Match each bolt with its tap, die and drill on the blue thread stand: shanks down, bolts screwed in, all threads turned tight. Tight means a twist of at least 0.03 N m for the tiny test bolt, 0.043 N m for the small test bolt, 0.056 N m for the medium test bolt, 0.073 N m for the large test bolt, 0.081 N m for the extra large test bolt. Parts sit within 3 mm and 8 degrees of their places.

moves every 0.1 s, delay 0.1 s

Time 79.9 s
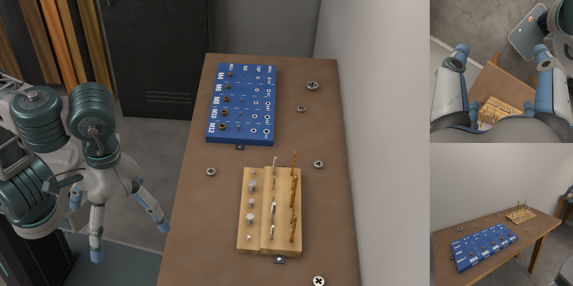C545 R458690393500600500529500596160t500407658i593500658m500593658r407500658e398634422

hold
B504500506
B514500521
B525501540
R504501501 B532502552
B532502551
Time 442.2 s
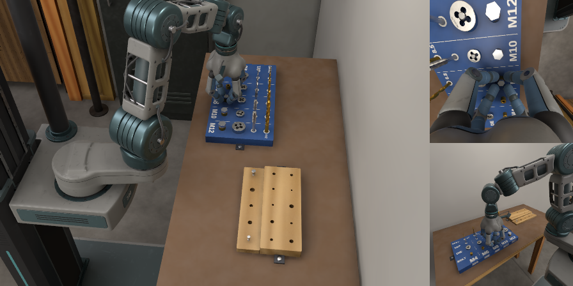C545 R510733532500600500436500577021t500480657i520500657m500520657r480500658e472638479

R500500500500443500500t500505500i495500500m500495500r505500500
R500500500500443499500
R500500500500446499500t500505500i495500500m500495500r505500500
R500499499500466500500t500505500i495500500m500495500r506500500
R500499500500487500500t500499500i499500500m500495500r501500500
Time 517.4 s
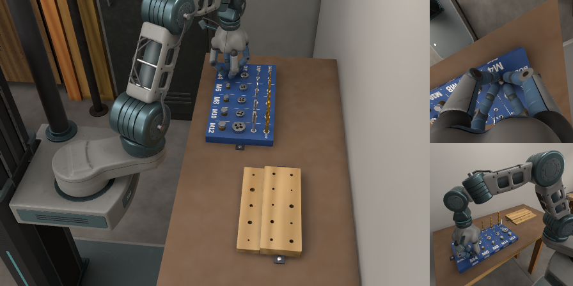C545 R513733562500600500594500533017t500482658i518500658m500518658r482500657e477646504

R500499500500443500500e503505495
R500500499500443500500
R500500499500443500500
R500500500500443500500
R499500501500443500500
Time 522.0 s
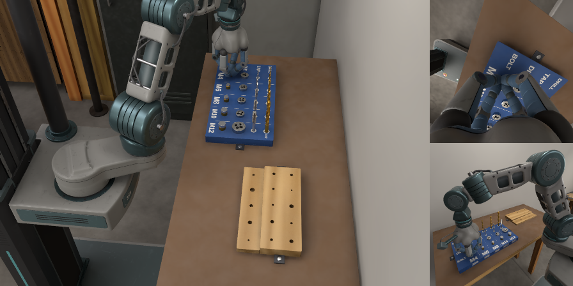C545 R513733562500600500587500451003t500490658i510500657m500511658r489500657e477645504

R501501499500558500500
R501501499500557500500
R500501499500557500500
R500501499500554500500t500508496i489500494m500488493r511500494
R500501500500535500500t500503499i496500498m500496498r504500498
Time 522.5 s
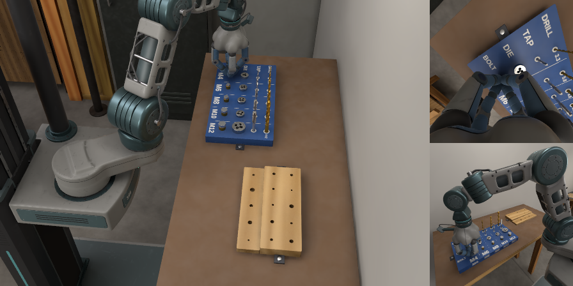C545 R513733562500600500501500400003t500490658i510500657m500511658r489500657e475644506

Rt500499500i501500500m500501500r499500500
R500501499499502500500t500497500i503500500m500503500r497500500
Rt500495500i505500500m500505500r495500500
Rt500493499i507500499m500507499r493500499
R500500500t500493499i507500500m500504500r493500500
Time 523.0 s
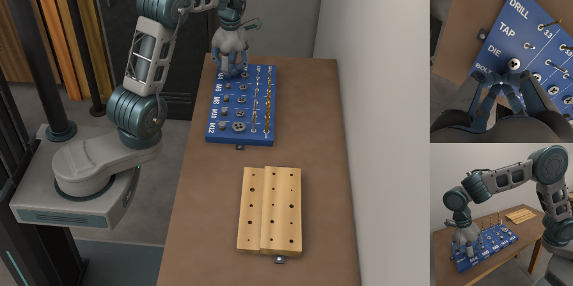C545 R513733562500600500470500405009t500486658i513500657m500515658r486500658e474644507

Rt500497500i503500500r497500500
R500499500500496500500
R500500500500477500500t500501500r501500500
R500500500501456500500t500501500m500499500
R500500500501445500500
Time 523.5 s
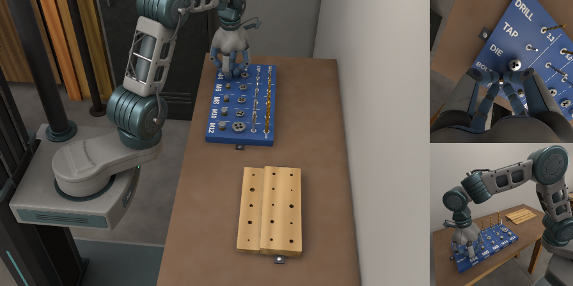C545 R513733562500600499476499403019t500481658i519500657m500519658r481500657e475644507

R501499500500443500500
R500500500500443500500
R500500499500443500500
R500500499500442500500
R500500500500443500500
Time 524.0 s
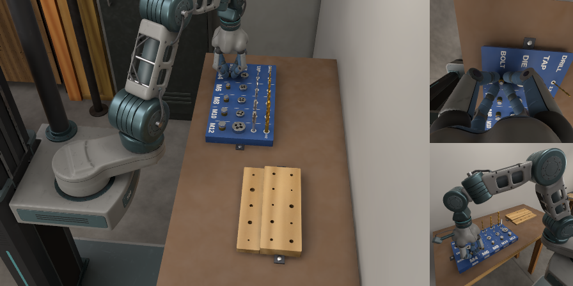C545 R513733562500600500569500427017t500482658i519500657m500518658r482500657e476645505

R500500500500443500500
R500500500500443500500
R500500500500443500500
R500500500500443500500e504505496
R500500500500443500500
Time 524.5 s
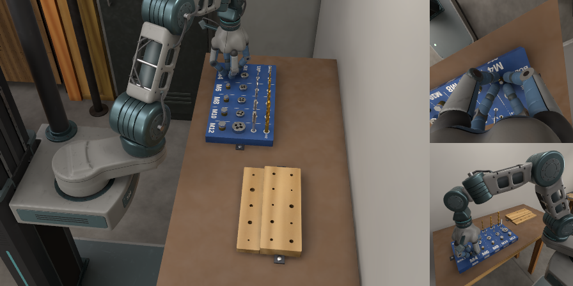C545 R513733562500600500594500533017t500482658i518500657m500518658r482500657e477646504

R500500499500443500500
R500500500500443500500
R500500500500443500500
R500500500500443500500
R500500500500442500500
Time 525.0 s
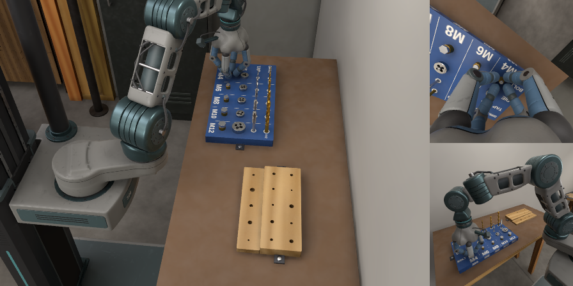C545 R513733562500600500519500598017t500482658i518500657m500518658r482500657e479648502

R499500500500442500500
R500499499500443500500
R500499500500443500500
R500500500500443500500
R500501500500443500500
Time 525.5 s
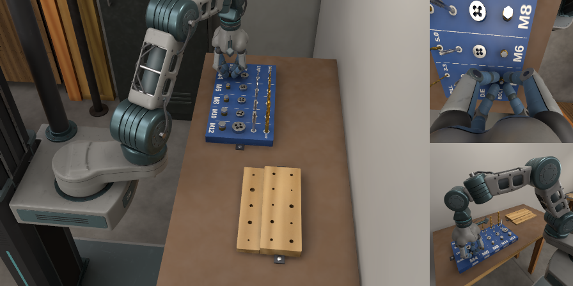C545 R513733562500600500424500565017t500482658i518500657m500518658r482500657e479649501

R500500500500443499500
R500499500500443499500
R500499500500443500500t500506500i496500500m500494500r505500500
R500500500500443500500
R500500500500447500500t500506500i496500500m500494500r505500500
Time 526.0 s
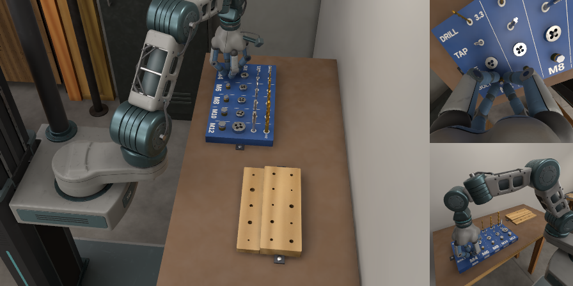C545 R513733562500600500406500467015t500483658i518500657m500517658r482500657e480650501

R500500499500466500500t500506500i495500500r505500500
R500500499500487500500t500504499m500500499r505500500
R500501500t500500499i495500500m500500499r501500500
Ri495500500
Rt500505498i496500498m500494498r505500497
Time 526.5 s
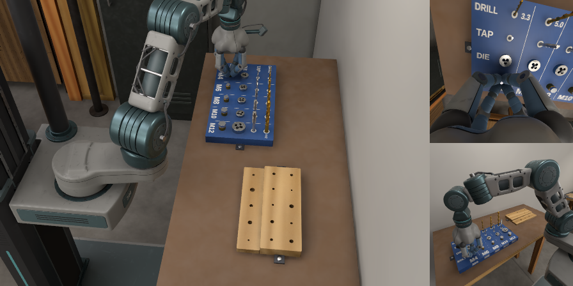C545 R513733562500600500434500424006t500488658i513500658m500514658r488500658e480651501

Rt500509497i493500495m500490496r510500495
R500501500500504500500t500508497i493500495
R500501500500523500500i492500495m500490495r511500495
R500501499500545500500t500507496i491500495m500489494r511500494e501502499
R500501499500556500500t500508496i490500495m500488494r512500494
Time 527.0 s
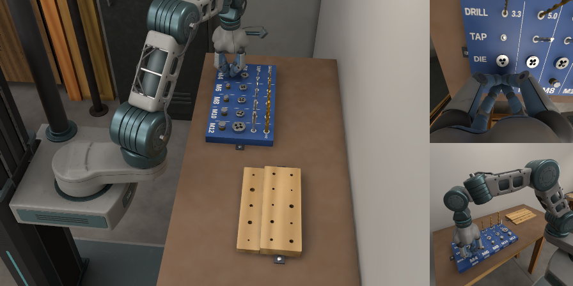C545 R513733562500600500419500441002t500490658i511500657m500512658r489500658e480650501

R500501499500558500500t500509496i488500494m500487493r513500493
R500501500500558500500t500509495i488500493m500486492r514500492
R499501500500558500500t500510494i487500492m500485491r516500491
R499501500500558500500
R499501500500558500500
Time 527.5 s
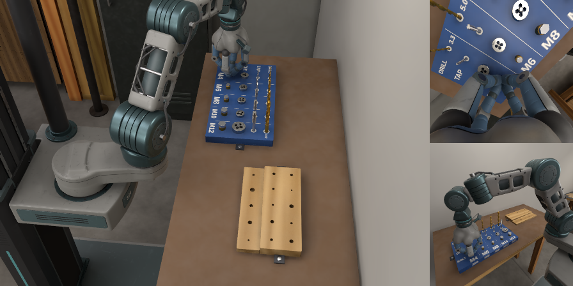C545 R513733562500600500408500539001t500491657i511500657m500511657r489500657e480650501

R500501500500558500500
R500500501500558501500
R500500501500558501500
R500501501500557500500
R500501501500557500500
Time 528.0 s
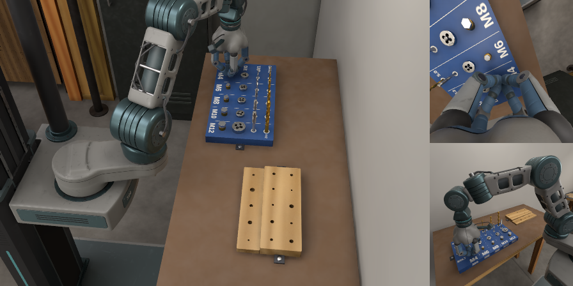C545 R513733562500600500489500599001t500491657i511500657m500511657r489500657e479648502

R500500501500558500500
R501500501500558500500
R501501501500557500500i487501493m501484491r515501491
R501501501500557500500
R501500501500557500500
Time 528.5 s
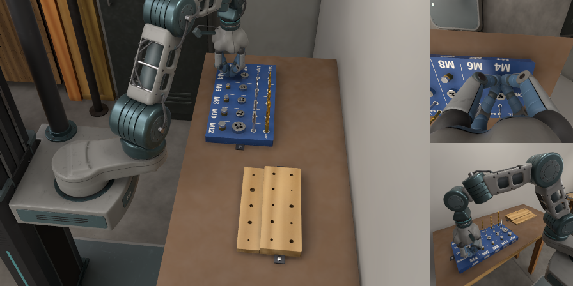C545 R513733562500600500581501559001t500491657i511500657m500511657r489500657e478647503

R501500500500557499500i487501493m501485491r515501491e499499500
R501501500500557499500i487501493m501485491r515501491
R501501500501558500500i487501493m501485491r516501491
R501500500501558500500i487501493m501485491r515501491
R501500500500557500500i487501493m502484491r515501491
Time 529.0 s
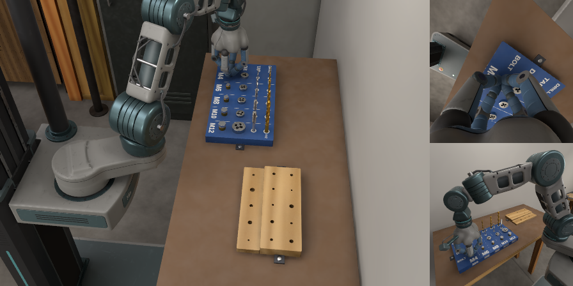C545 R513733562500600500592500460001t500491657i511500657m500511657r490500657e477646504

R501501500500557500500t500511495i487501494m502484492r515501492
R501501500500558500500i487501494m502484492r515501492
R501500499500558500500i487501493m502484491r515501491
R501501499500557500500i487501493m502484491r516501491
R501501499500553500500t500508496i491501495m501488494r512501494
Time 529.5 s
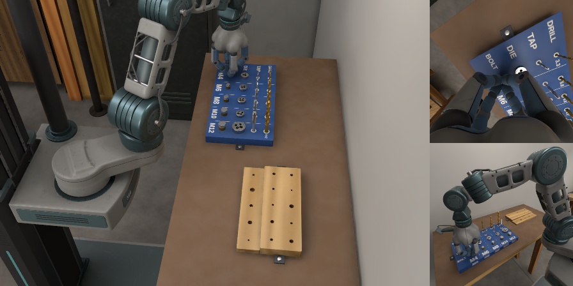C545 R513732563500600500511500401001t500491657i511500657m500511657r489500657e475644505

R500501499499534500500t500503498i497500498m501496498r504500498
R500501499499513500500t500499500i501500500m500501500r499500500
Rt500497500i503500500m500503500r497500500
Rt500495500i505500500m500505500r495500500
Rt500492500i507500500m500507500r493500500
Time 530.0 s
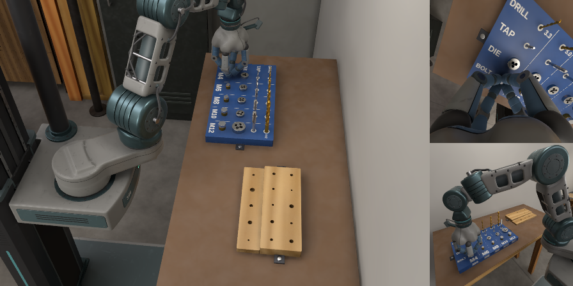C545 R513733562500600500470500405006t500488658i513500658m500513658r487500658e474643507

Rt500492500i504500500m500504500
Rt500496500r498500500
R500500500500496500500
R500499500500477500500t500501500
R500499500501456500500
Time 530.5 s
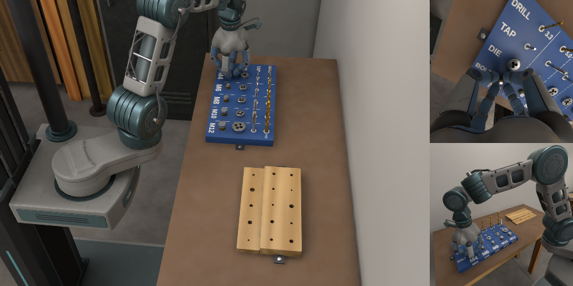C545 R513733562500600499476499403018t500481658i518500657m500518658r482500658e474644507

R500499500501445500500t500501500
R500499500500443500500
R500499500500443500500
R500499500500443500500
R500499499500443500500
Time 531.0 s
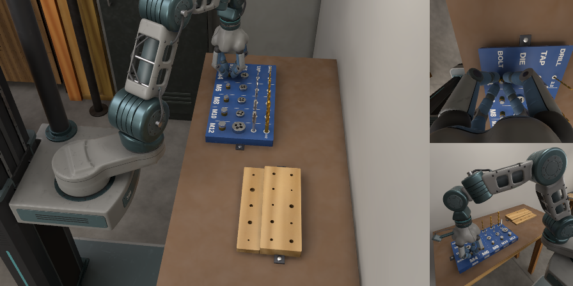C545 R513732562500600500569500427017t500482658i518500657m500518658r482500658e476644505

R500499500500443500500e505505495
R500499500500443500500
R500499499500443500500
R500499500500443500500
R500499500500443500500
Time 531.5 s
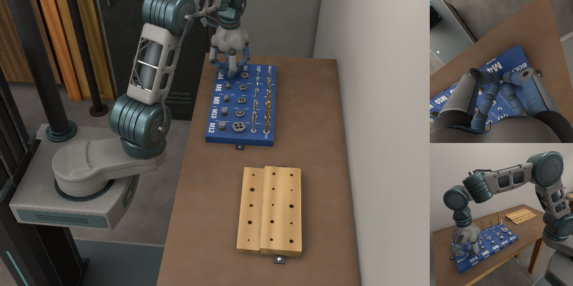C545 R513732562500600500597500523017t500482658i518500657m500518658r482500658e477646503

R500499500500443500500
R500499500500442500500
R500500500500442500500
R500500500500443500500
R500499500500443500500
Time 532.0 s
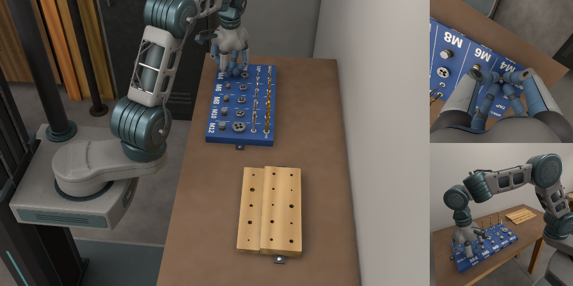C545 R513732562500600500528500596017t500482658i518500657m500518658r482500658e478647502

R500499500500443500500
R500499500500443500500
R500499499500443500500
R499499500500443499500
R500499500500443499500
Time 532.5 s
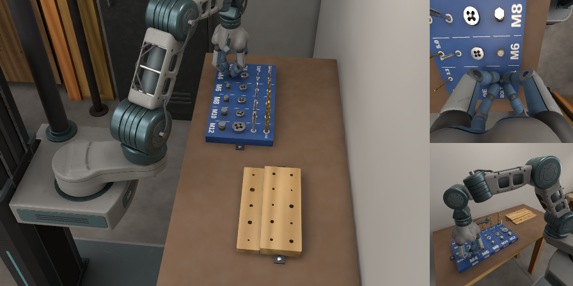C545 R513731562499600500439500579017t500482658i518500657m500518658r482500658e479648501

R500499500500443500500
R500499500500443500500
R500499500500443500500
R500499500500443500500t500505500i495500500m500495500r505500500
R500499499500443500500
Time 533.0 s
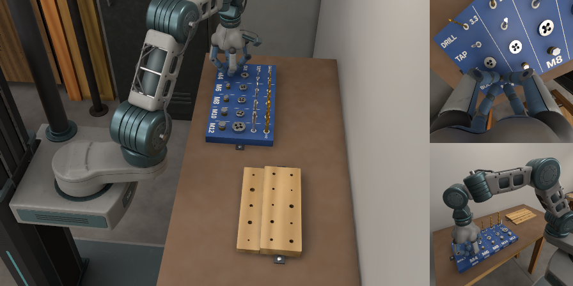C545 R513731562500600500403500477017t500482658i518500657m500518658r482500658e480649501

R500499499500446500500t500506500i495500500m500495500r506500500
R500499500500466500500t500506500i495500500m500494500r506500500
R500500500500487500500t500506500i495500500m500494500r506500500
Rt500506500i494500500m500494500r506500500
Rt500506499i493500499m500494499r506500499
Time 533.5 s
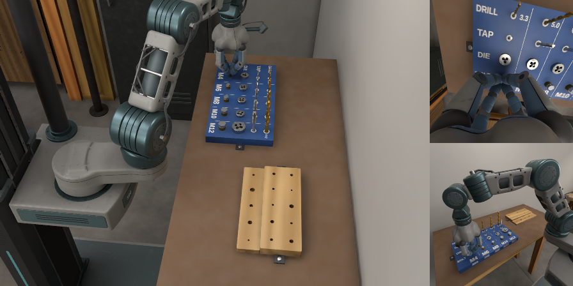C545 R513730562500600499435499424003t500489659i512500659m500512659r488500659e480650500

Rt500507497i492500496m500492496r509500496
Rt500507496i492500496m500491496
Rm500492496
Rt500507496i491500496m500491496r510500495
R500501500
R500504500i492500496
R500507500r509500496
R500508500t500508496i490500495m500490495r510500495
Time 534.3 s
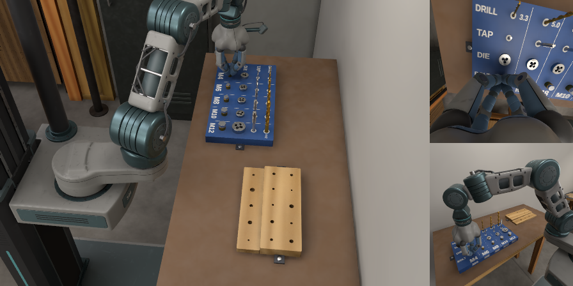C545 R513731562500600500434500425001t500490659i511500659m500510659r490500659e480650500

R500511500t500508496i490500494m500489494r511500494
R500513500500500500500t500509496i489500494
R500514500500511500500i490500495e502506500
R501514500499533501500
R501514500499550501500
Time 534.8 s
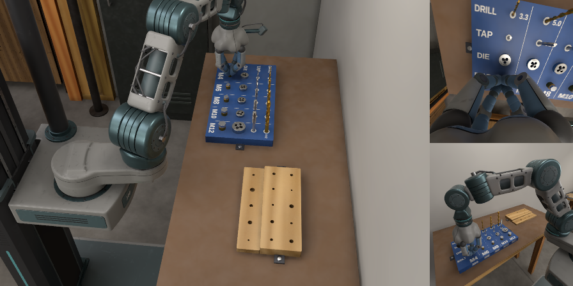C545 R513731562501600501430501429000t500491658i509500658m500509658r491500658e480651500

R500514500499556501500
R500514499499558501500
R500514500499558501500
R500514500499558501500
R500514500499558501500
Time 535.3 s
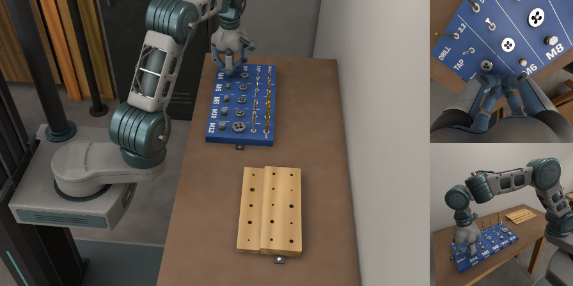C545 R513732562501600501402501518000t500491659i509500658m500509658r491500658e480650500

R500514500499558501500
R500514500499558501500
R500514500499558502500
R500514500499558502500
R500514500499557501500
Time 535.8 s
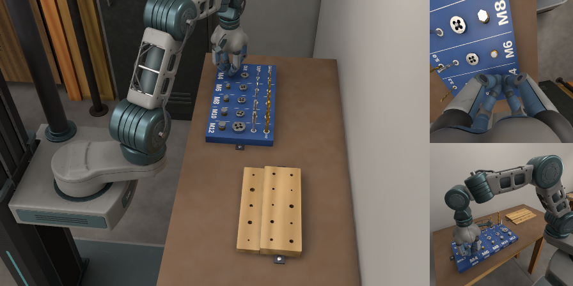C545 R513732562501600501467499594000t500491659i509500658m500509658r491500658e479648501

R500514500499557501500
R500514500499558501500e502503503
R501514500499558501500
R501514500499558501500
R501514501499558501500
